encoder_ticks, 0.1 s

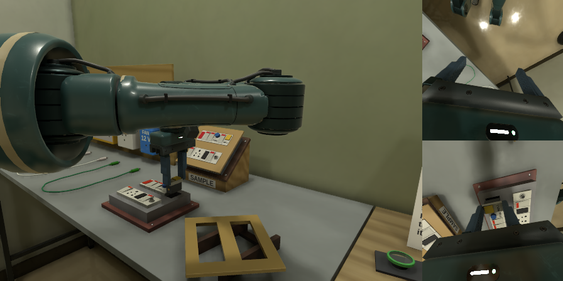R joints 84 83 -84 125 89 -90 -8, 344 -347 867, 1 0 -100, -77 64 -1, 41. L joints 115 46 -81 128 -60 100 -95, 296 148 1028, 0 0 -100, 0 100 0, 110. Torso joints 303. Base. Camera -327 -431 1116, 97 -1 -22, -1 -100 0
3004,2992,1089,3475,3060,1025,1961,41,3355,2577,1122,3504,1370,3182,972,110,303,0,0,2048

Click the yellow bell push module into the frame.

2993,2987,1082,3473,3048,1034,1966,31,3355,2577,1122,3504,1371,3182,972,110,303,0,0,2048
